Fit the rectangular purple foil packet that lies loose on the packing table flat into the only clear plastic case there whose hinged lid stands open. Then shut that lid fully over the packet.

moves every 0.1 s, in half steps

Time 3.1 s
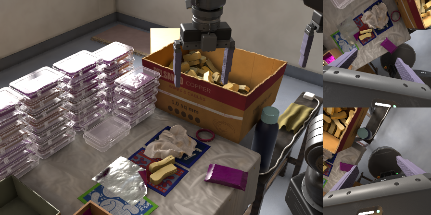C535 R618622482500600500599500513110e685550430 L529620450500600500599500513110e586547388

R502498499 L502498499500500500478
L506506499500494500500
L511520499500486500500
L520542499500472500500
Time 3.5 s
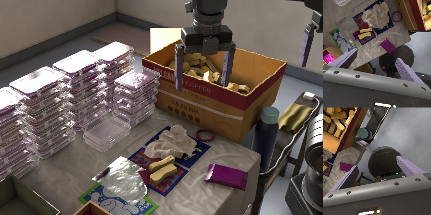C535 R618622482500600500599500513110e685550430 L530624450500600500598500521109e586547388

L529566499500458500500
L533584498501446502500
L536592499501440502500
L540596499500438500500
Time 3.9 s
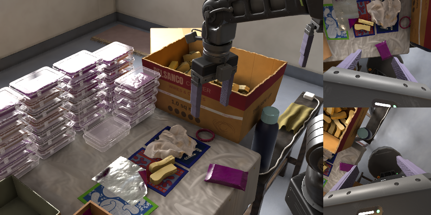C535 R618622482500600500599500513110e685550430 L537643450500600499581501559088e588547389

L540596499502438499500e502498521
L538598500503438501500
R504500498 L538604498501440502500
L530608498500450500500
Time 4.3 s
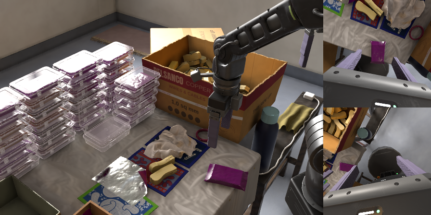C535 R618623482500600500599500513110e685550430 L545667450500600499546501589088e585547395

L521608498500462500500
L513588500503478501500
L507558501503490501500
L504530500
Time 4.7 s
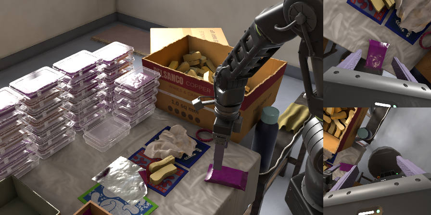C535 R618623482500600500599500513110e685550430 L548684450500600499532500595088e568551399

hold
hold
hold
hold
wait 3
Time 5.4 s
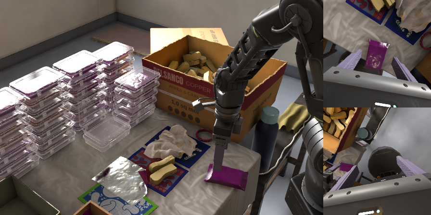C535 R618623482500600500599500513110e685550430 L548685450500600500532500595088e567551400

L504496498
hold
hold
L501500497
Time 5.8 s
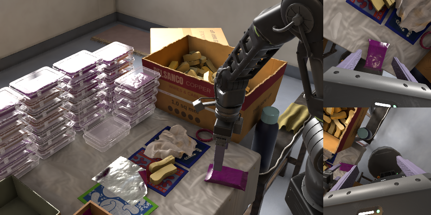C535 R618623482500600500599500513110e685550430 L548684450500600500532500595088e567551399

L497510499
L496522500
L492540502
L490554503
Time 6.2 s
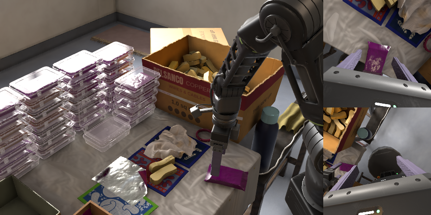C535 R618623482500600500599500513110e685550430 L546691451500600500532500595088e559555400

L492556502
L498548501503502501497e442542506
L504536498501502502496
L504524498
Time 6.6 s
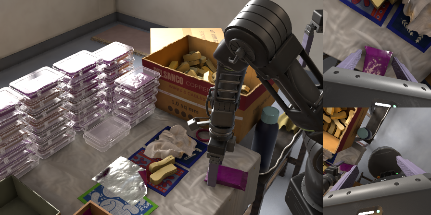C535 R618623482500600500599500513110e685550430 L546702451500600500533500594086e545564401

L502510499500500500500
L502502499500500500497
hold
L503498496500500500497
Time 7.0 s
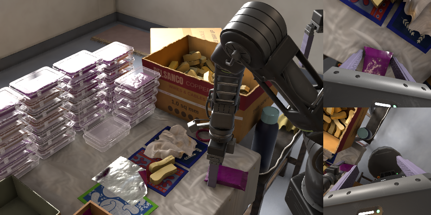C535 R618623482500600500599500513110e685550430 L546703451500600500533500594080e543566402

hold
L502496499
L502496499500500500497
L502498499
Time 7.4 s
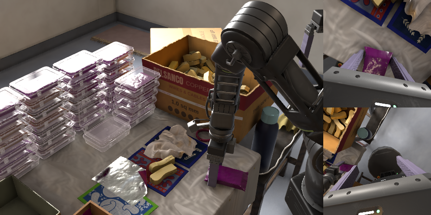C535 R618623482500600500599500513110e685550430 L546702451500600500533500594077e543565402

hold
L502496499
L502482499501502502500
L500460500501508502500
L492428502500520500500
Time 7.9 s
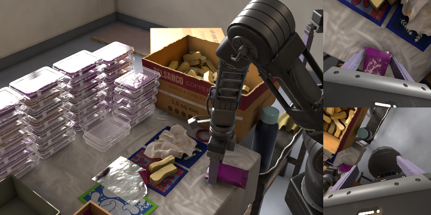C535 R618623482500600500599500513110e685550430 L546698451500600500535500594077e548562401

L483406507500534500500
L469418519500548500500
L451440528499558498500
L438466533499562498500
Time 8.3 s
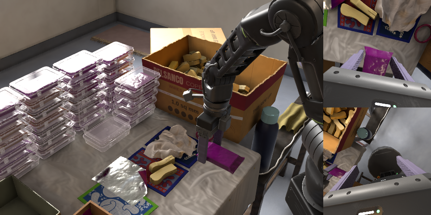C535 R619623482500600500599500513110e685550430 L538681455500600500565500576077e562554400

L433484535500564500500
L433492535500564500500e431540493
L433494535501562502500e431546493
L433494535501562502500
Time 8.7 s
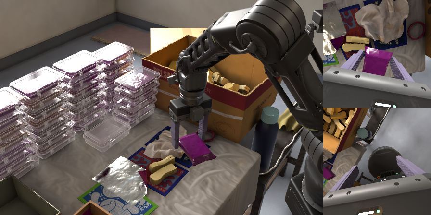C535 R618623482500600500599500513110e685550430 L523679463500600500593500537077e547562398

L433494535501562502500
L433496535501562502500
L433496535501564502500
L433494535501562502500
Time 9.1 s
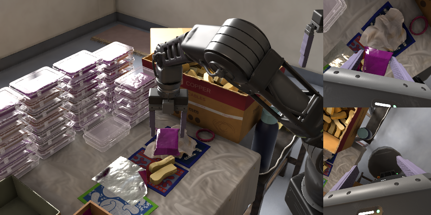C535 R618623482500600500599500513110e685550430 L508679471500600500599500489077e535574400

L433494535499562503500
L437494535501560502500e462560522
L444494532501554502500
L459496521501540502500
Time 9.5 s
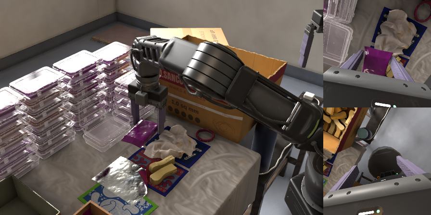C535 R618623482500600500599500513110e686550430 L493678479500600500584500446077e527586405

L475496513501524502500e496510522
L489496506501512502500e504496516
L498496501
hold
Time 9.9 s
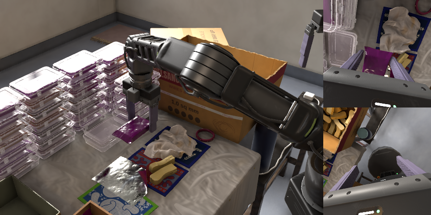C535 R618623482500600500599500513110e686550430 L490678481500600500577500437077e527587408

hold
L493496504504500500500
L485494510510502497500
L473492521518504495500
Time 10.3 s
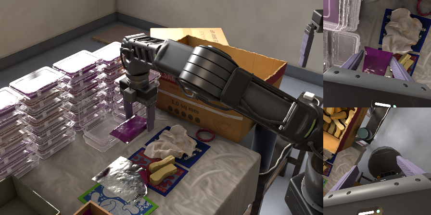C535 R618623482500600500599500513110e685550430 L487677483502600506577502436077e526588407

L460488532526506493500
L452486537531508490500
L448486539534508491500
L447484541534508491500
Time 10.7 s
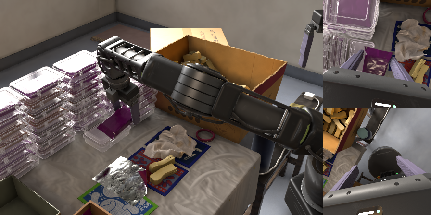C535 R618623482500600500599500513110e686550430 L476675492510595528573512433077e522597406

L449484540534506491500
L453494536531504495500
L459506530526500498500
L474520520515492499500
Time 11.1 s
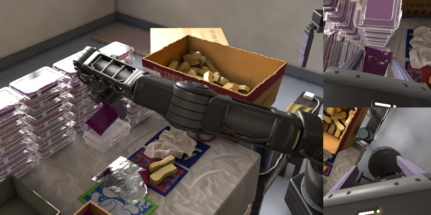C535 R618623482500600500599500513110e686550430 L466675499515587547573523436077e519610411

L491532509506486499500
L498532501503486501500
L500524500501490502500
L499512498
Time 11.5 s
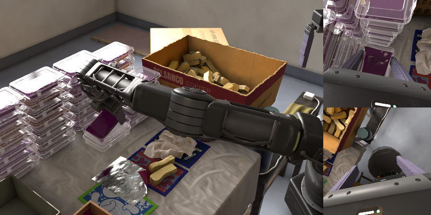C535 R618623482500600500599500513110e686550430 L465682500511586550578524442077e518612408

L502502499500498500500
hold
hold
L502496499500500500508
hold
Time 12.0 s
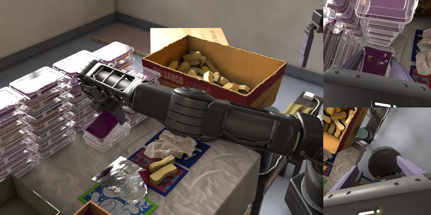C535 R618623482500600500599500513110e686550430 L464682500511586550579523443077e518612409

hold
hold
hold
hold
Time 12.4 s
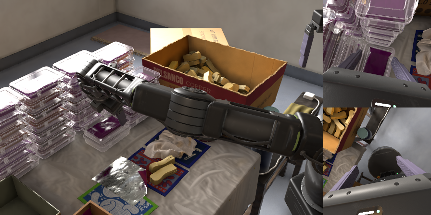C535 R618623482500600500599500513110e686550430 L464682500511586550579523443085e518612409

hold
L502494495497500504500
L503488489495498507500
L504478482491498514500e503466476
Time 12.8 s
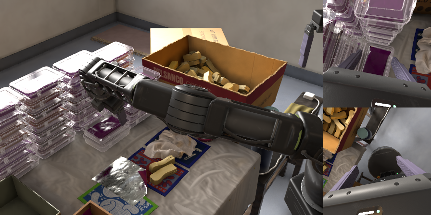C535 R618623482500600500599500513110e686550430 L465681499507588547578525443085e519610407

L503468476488498520460
L502458474485496524460
L500450475484494524460
L495440482484494524500
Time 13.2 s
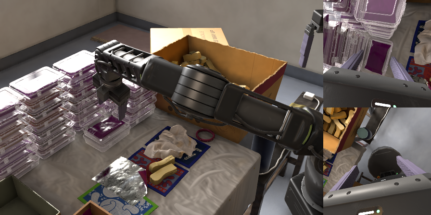C535 R618623482500600500599500513110e685550430 L464671494489592537575532442073e522596402

L488438490484494526463
L478448505486494525500
L469460519490496523500
L471474522494496519500
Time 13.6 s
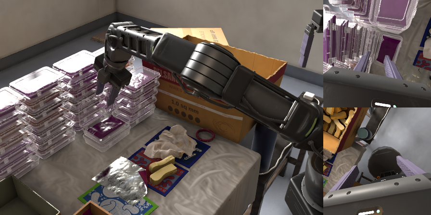C535 R618623482500600500599500513110e685550430 L459661496471591528571540442040e527587408

L481484515497498511500
L492492506
L498496501501500502500
hold
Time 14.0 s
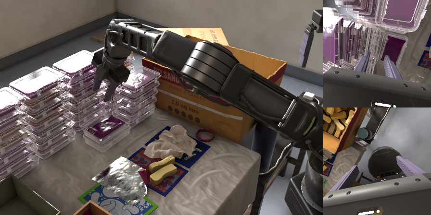C535 R618623482500600500599500513110e685550430 L456660498468591527570542442040e527588411

hold
L494498505
L484502513
L478512518
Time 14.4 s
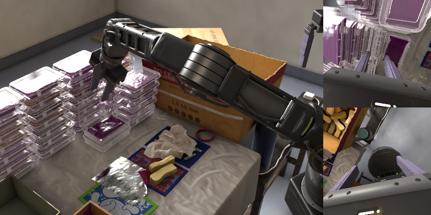C535 R618623482500600500599500513110e686550430 L454661500468591527570542442040e526590413

L480522517
L494530505498500501500
L513532491497500499500
L537522472495500496500
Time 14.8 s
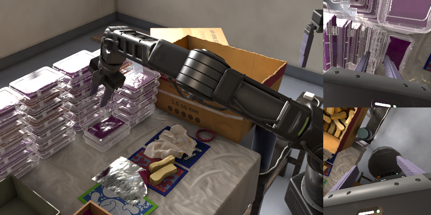C535 R618623482500600500599500513110e686550430 L454668500469592525570540441040e525594416

L553512454494500492500e503470458
L559520449492500489500e504476460
L556536452491500487500e502486474
L549552461488500486500e496504488
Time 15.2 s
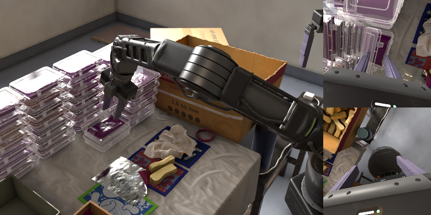C535 R618622482500600500599500513110e685550430 L466675490476595519573531439040e526589408

L540558468489500488500
L527552479492500489500
L516538487493500490500
L508528494
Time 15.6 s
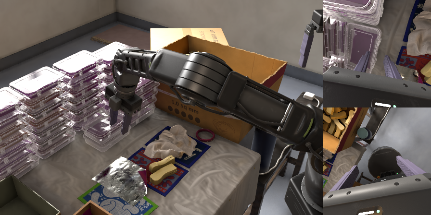C535 R618623482500600500599500513110e685550430 L470685486484598513575521437040e524592408

L504524498
L502524499
L502526499
L502524499
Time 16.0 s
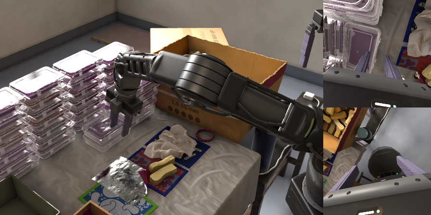C535 R619622481500600500599500513110e685550430 L470687486482597514575523438040e524593409

hold
hold
L503512496
L503498496
R500498500 L504470495
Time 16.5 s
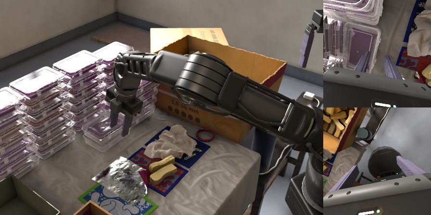C535 R618623482500600500599500513110e685550430 L470687486483598514575522438041e524593408

L511440492499500498540
L526422482500500500540e520454474
L540422468499500498540
L544432463499500498540
